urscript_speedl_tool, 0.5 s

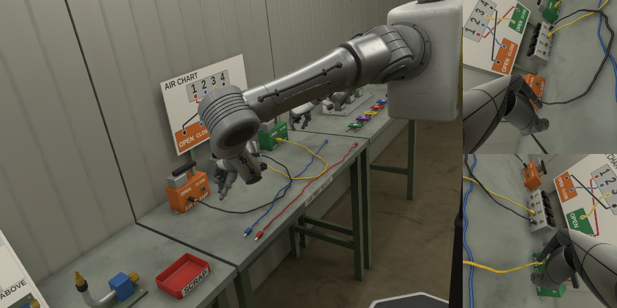R 213 596 1596, -9 90 42, -99 -4 -12, 13, tips 15 30 134, 16 72 136, 7 47 80, -11 44 71. L -134 596 1089, -43 90 -5, 19 4 -98, 14, tips 15 -29 135, 16 -71 135, 7 -47 80, -11 -43 71. Base. Camera 720, -6 39 92, 99 16 0

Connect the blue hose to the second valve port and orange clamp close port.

speedl(in_tool([-0.067, -0.186, 0.023, 0.31, -0.03, 0.64]), a=5) # right
rq_move(222) # right
set_thumb([0.000, 0.000, 0.000]) # right
set_index([0.000, 0.000, 0.000]) # right
set_middle([0.000, 0.000, 0.000]) # right
set_ring([0.000, 0.000, 0.000]) # right
speedl(in_tool([0.064, 0.109, -0.037, -0.35, -0.03, -0.73]), a=5) # left
rq_move(222) # left
set_thumb([0.000, 0.000, 0.000]) # left
set_index([0.000, 0.000, 0.000]) # left
set_middle([0.000, 0.000, 0.000]) # left
set_ring([0.000, 0.000, 0.000]) # left
set_base([0.000, 0.000, 0.000])
